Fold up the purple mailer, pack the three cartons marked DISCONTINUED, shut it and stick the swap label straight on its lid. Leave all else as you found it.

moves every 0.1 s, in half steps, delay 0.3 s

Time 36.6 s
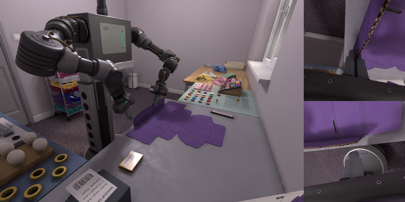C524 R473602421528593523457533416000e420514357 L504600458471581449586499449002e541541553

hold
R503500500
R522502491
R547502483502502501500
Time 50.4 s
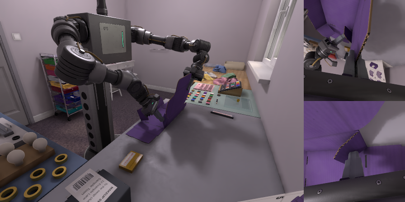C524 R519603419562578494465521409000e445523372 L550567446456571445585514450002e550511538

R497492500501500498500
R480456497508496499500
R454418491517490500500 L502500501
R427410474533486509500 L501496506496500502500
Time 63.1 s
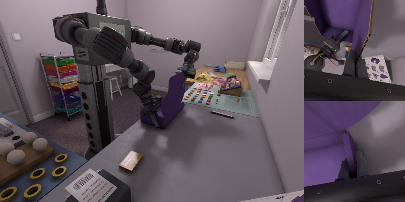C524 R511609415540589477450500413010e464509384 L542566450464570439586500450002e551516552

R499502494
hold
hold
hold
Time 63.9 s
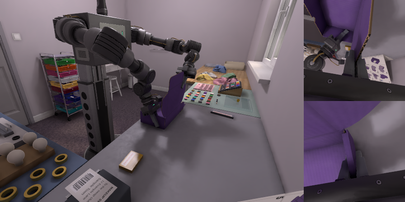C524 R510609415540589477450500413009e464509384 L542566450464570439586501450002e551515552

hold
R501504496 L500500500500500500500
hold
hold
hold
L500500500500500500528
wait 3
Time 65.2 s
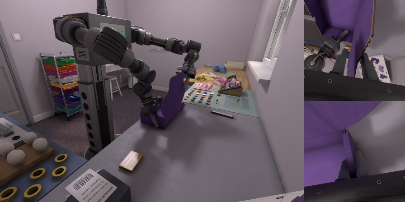C524 R510609414539589477450500414009e464509384 L542566450464570439587501450030e551515552

L548514476509502512500
L562522466511500518500
L557530467513498520500e486462398
L551536471513498520500e475456382
L553528482508500513500e467466383
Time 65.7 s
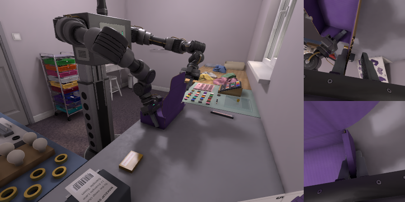C524 R510609414539589477450499414009e464509384 L548568447459570442586508449030e551514546

L556516494502500507500
L561488518494506495500
L567460547485514484469
L561460570475520477500
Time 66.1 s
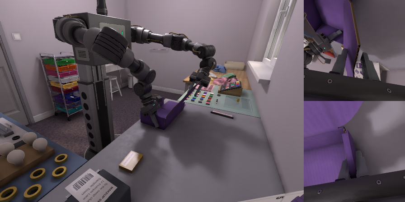C524 R510609414539589477449500414009e464509384 L560574442449568447584523450031e544506518

L547484577470526470500
L528508583466532465500
R500504500498500496500 L512520588464536458500
L499526582462540454500
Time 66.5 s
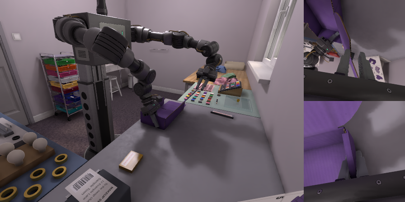C524 R510609414539589477450500414009e464509384 L571567452451566443579506439012e547501523

R500502500 L491528570461542451500
L483534547463540453500
L481540526464538454500
L480550513464538454500
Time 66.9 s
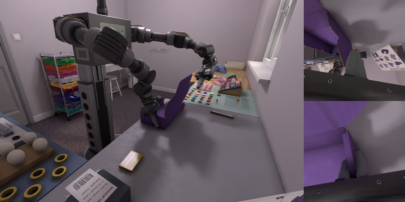C524 R510609414539589477450499414009e464509384 L573573471456565438550460423000e554502553

L483558510466538452500
L482574504468538452500
L479586495468540452500
L469584475475536459500
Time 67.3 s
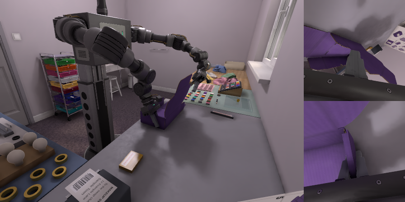C524 R510609414539589477450500414009e464509384 L569581475459563434515433427000e553506562

L457568451484524471500
L451542449490512483500
L454518468496504489500
L452504497499500484500
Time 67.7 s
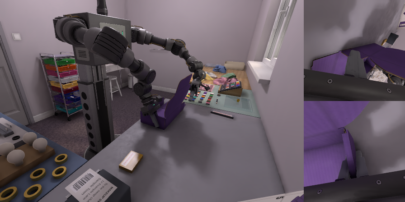C524 R510609414539589477450500414009e464509384 L564598472460562432475421444000e552515560

L443500523497498473500
L435500524499496462500
L434500511501494451500
L437500491506492445500e501492508
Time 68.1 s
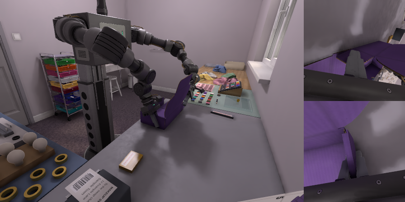C524 R510609414539589477450500414009e464509384 L554602467466564431463423447000e551519559

L445500474510486440500e504498468
L455500460514482443500e503506428
L468502449520478453500
L482502440523478462500
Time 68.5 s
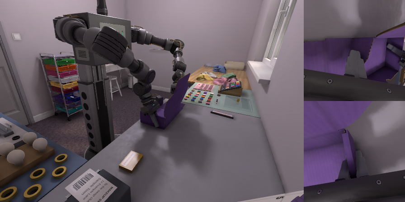C524 R510609414540589477451500413009e463509383 L541602468494573431441442444000e551516569

L498500432525478469500
L510498446518482479500
L507496470
L505500494502496497500
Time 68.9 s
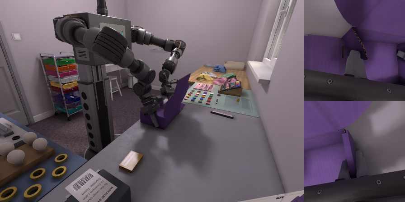C524 R510609414539589477450500414009e464509383 L535602458528578444436471429000e551517548

hold
hold
hold
hold
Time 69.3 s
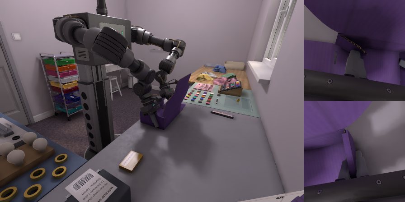C524 R510609414539589477450499414009e464509384 L536602453537578450439480423000e548516533

L500500500
L499496504
L499464529497504510500
L493428560496508522500
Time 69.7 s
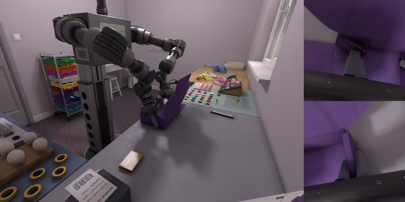C524 R510609414539589477449500414009e464509384 L536602453537578450439480423000e547516532

L471424590504508538500e529422596
L439448609518506550500e522422581
L408478614525502551500
L392504612525500543500
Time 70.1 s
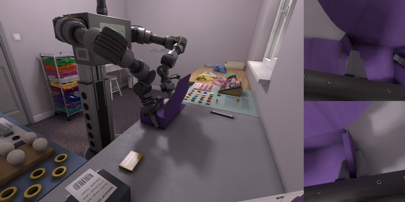C524 R510609414539589477450500414009e464509384 L535592461527581448439473426000e551511541

L419540589517500530500
L461572563510502517500
L506570522e494546525
L536548489502500504500
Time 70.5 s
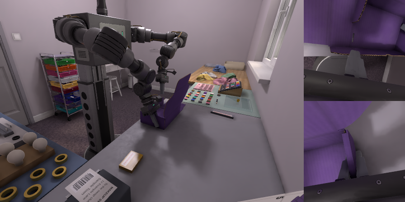C524 R510609414539589477450500414009e464509384 L516589484499592461448466422000e554501555

L551520465502500504500
L552506456504500505500
L543498442505500506500
L524500433505500506500
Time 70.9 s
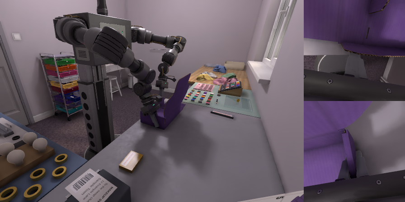C524 R510609414539589477449500414009e464509384 L520602486493593464449466421000e553510559

L498500429504500508500
L474500434504498508500
L452500447504498508500
L442496464504500508500
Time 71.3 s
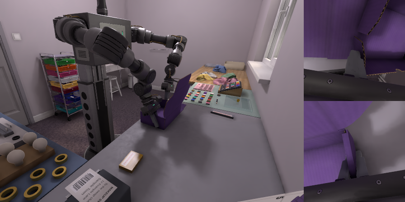C524 R510609414539589476449499414009e464509384 L525602475488594467450466420000e553509551

L478464496499500504500e504474498
R501504498501500496500 L530430527492500501500
R501504498503500492500 L570426554480500500500
R500502500507500490500 L585444570467502501500
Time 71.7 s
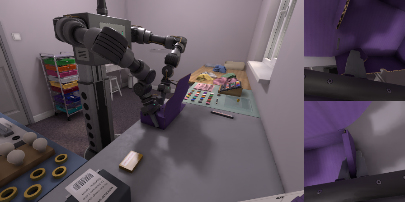C524 R510609414539589477450500414009e464509384 L516601465483594470453466419000e550510538

R501502498511498488500 L589468588460504503500
R501502498514500488500 L588484603461504506500e471510690
R500502497515500486500 L585492607464504508500
R501502498515500486500 L580496601467504508500
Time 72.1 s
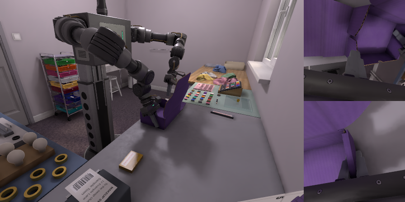C524 R510609414542589481449505414009e461509381 L530587477483587455452452426000e554503560

R501502498511500488500 L562516581475504507500
R500502500 L542540558486502502500
L518564523
L499578494
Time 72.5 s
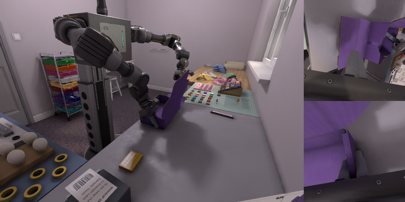C524 R510609413548587491450519415009e452511373 L549587500476571434454432443000e545506597

L476566458
L461536429
R502504501485500504500 L462490427500498497500e516508455
R502506504469500515500 L473454443500498493500
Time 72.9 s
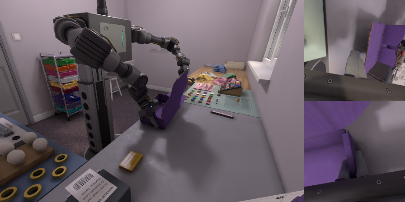C524 R510609413548587492450519415009e451511372 L550599502475570433454431445000e544512596

R504504505469498512500 L486438448500498483500
R505502504479498505500 L492442440502496474500
L490452426504494468500
R502502497494498498500 L489466417506492465500
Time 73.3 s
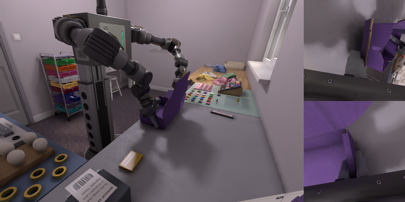C524 R510609414542589482449506414009e458510378 L543596488479571433452432444000e547514588

R503504500 L488480422508492466500
L487490433507490470519
L489496444506492475500e511496421
L490500450504492481540e507494423
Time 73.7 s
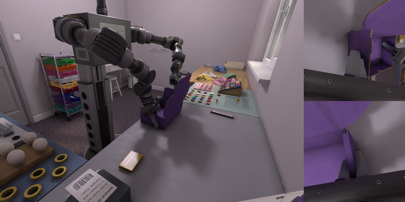C524 R510609414539589476448500414009e463510383 L541587473499575434440447440000e551511578

L493508462508492486500e504498434
L495518474509492492500e500500440
L495516486508496496500e499502462
Le499502484
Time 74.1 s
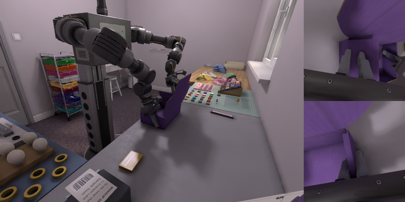C524 R510609414539589477449500414009e463509383 L539587462515577438436460434024e553510561

hold
hold
L494518498509480504510
L489532494516464505509
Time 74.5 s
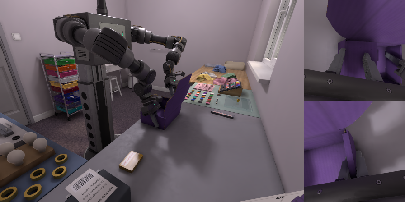C524 R510609414539589476449499414009e463509383 L538589460520579442436465431040e553510553

L492540494520468500500
L497540498523484492500
L500540503529494484493
L501536506535498479488
